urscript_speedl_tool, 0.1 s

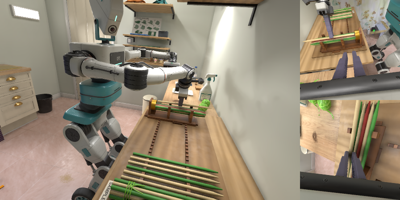R 223 343 829, 12 87 49, -16 50 -85, 11. L 166 250 1080, -18 58 -80, -97 0 23, 16. Base. Camera 467, 3 38 93, 100 -8 0

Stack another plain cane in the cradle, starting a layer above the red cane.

speedl(in_tool([-0.001, 0.025, 0.042, 0.00, 0.00, 0.00]), a=5) # right
rq_move(239) # right
speedl(in_tool([0.000, 0.000, 0.000, 0.00, 0.00, 0.00]), a=5) # left
rq_move(223) # left
set_base([0.000, 0.000, 0.00])
